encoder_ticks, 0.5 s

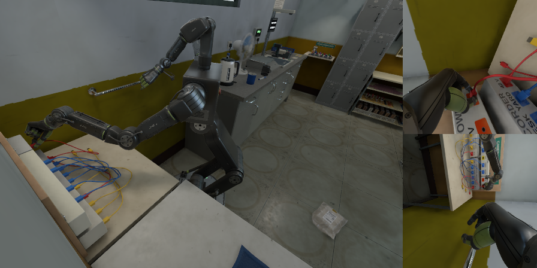R joints -25 134 3 132 -57 -10 109, 445 -219 247, 68 -7 -73, 9 100 -1, 13, tips 15 27 125, 15 67 125, 6 44 74, -10 40 66, -22 39 59. L joints 51 18 -12 59 9 -55 -44, 727 375 166, 36 61 -70, -86 51 2, 1, tips 18 -35 124, 16 -59 125, 7 -45 63, -10 -43 56, -22 -42 51. Torso joints 426. Base. Camera -68 911 763, 6 -80 -59, -99 -14 9
1763,3575,2080,3545,1403,1940,3289,13,15,27,125,15,67,125,6,44,74,-10,40,66,-22,39,59,2633,2256,1910,2722,2146,1423,1544,1,18,-35,124,16,-59,125,7,-45,63,-10,-43,56,-22,-42,51,426,0,0,2048

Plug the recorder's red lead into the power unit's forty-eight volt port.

1762,3578,2081,3545,1404,1938,3289,13,15,28,124,15,67,125,6,43,74,-10,40,66,-21,39,60,2620,2271,1907,2730,2162,1447,1515,0,18,-66,109,22,-28,108,7,-45,63,-10,-43,56,-21,-42,51,426,0,0,2048
